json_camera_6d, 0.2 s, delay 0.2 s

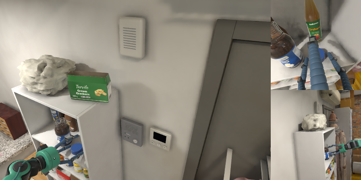R -328 305 940, 47 -10 88, 84 -27 -48, 95. Camera 765, 0 -88 -48
{"arm": {"position": [-0.328, 0.305, 0.940], "rotation": [-0.285, -0.958, 0.043, 0.837, -0.270, -0.476], "gripper": 0.095}}

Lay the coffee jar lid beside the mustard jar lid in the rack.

{"arm": {"position": [-0.357, 0.309, 0.885], "rotation": [-0.290, -0.956, 0.046, 0.834, -0.276, -0.478], "gripper": 0.095}}
